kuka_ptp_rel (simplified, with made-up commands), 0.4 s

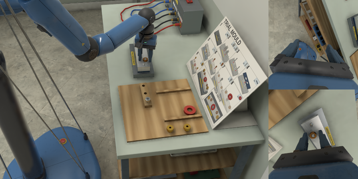R joints -19 22 77 0 -99 -35, 542 -58 74, 0 0 -100, -81 58 0, 38. L joints 6 -61 143 -2 -52 -147, 200 233 124, 49 7 -87, 55 -80 24, 94. Torso joints 805. Base. Camera 34 -1085 968, 29 66 -69, 92 -40 0

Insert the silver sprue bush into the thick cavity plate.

R: PTP_REL {A1 0.72, A2 -1.56, A3 6.94, A4 -1.86, A5 -5.17, A6 -8.53}
L: PTP_REL {A1 -0.86, A2 -0.08, A3 0.02, A4 -0.54, A5 0.05, A6 1.07}
